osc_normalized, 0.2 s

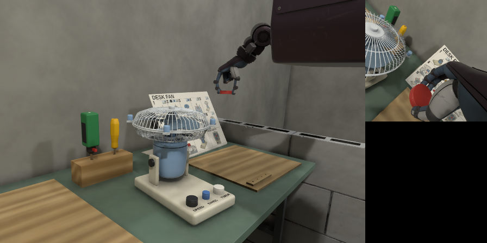R 480 -205 308, 0 0 -100, 91 40 0, 35, tips 13 14 104, 20 62 105, 5 62 105, -8 36 47, -18 35 43. Base. Camera -127 381 363, 81 -55 -20, -56 -83 4

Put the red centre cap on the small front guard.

[0.015, 0.279, 0.011, 0.000, 0.000, 0.218, 0.49, 0.000, 0.000, 0.000, 0.000, 0.000, 0.000, 0.000, 0.000, 0.000, 0.000, 0.000, 0.000, 0.000, 0.000, 0.000, 0.000, 0.000, 0.000]
